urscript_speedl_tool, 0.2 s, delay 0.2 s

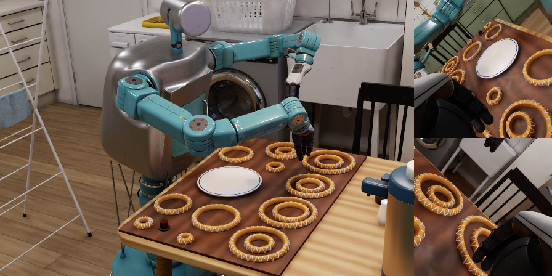R 266 786 1698, 4 100 6, 50 -7 86, 19, tips 15 29 125, 21 64 126, 4 63 125. L 271 700 1954, 0 100 0, 47 0 88, 19, tips 15 -30 124, 21 -64 125, 4 -64 125. Base. Camera 881, -2 39 92, 100 5 0

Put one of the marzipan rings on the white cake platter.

speedl(in_tool([-0.060, 0.097, 0.083, 0.00, 0.00, 0.18]), a=5) # right
rq_move(206) # right
set_thumb([0.000, 0.000, 0.000]) # right
set_index([0.000, 0.000, 0.000]) # right
set_middle([0.000, 0.000, 0.000]) # right
speedl(in_tool([-0.189, -0.015, 0.130, 0.09, 0.00, 0.16]), a=5) # left
rq_move(205) # left
set_thumb([0.000, 0.000, 0.000]) # left
set_index([0.000, 0.000, 0.000]) # left
set_middle([0.000, 0.000, 0.000]) # left
set_base([0.000, 0.000, 0.00])
